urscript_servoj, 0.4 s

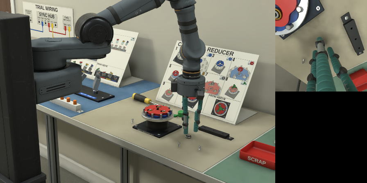R joints 35 -8 55 110 -4 16 -131, 499 -252 40, 1 0 -100, 98 18 0, 34. Torso joints 891. Base. Camera -650 -1079 655, 69 65 -32, 69 -72 1
servoj([0.6167, -0.1406, 0.9679, 1.9226, -0.0772, 0.2822, -2.2924])
rq_move(187)
set_torso([0.891])
set_base([0.000, 0.000, 0.0000])

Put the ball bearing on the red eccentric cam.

servoj([0.6149, -0.1384, 1.0446, 1.8934, -0.0649, 0.2258, -2.2765])
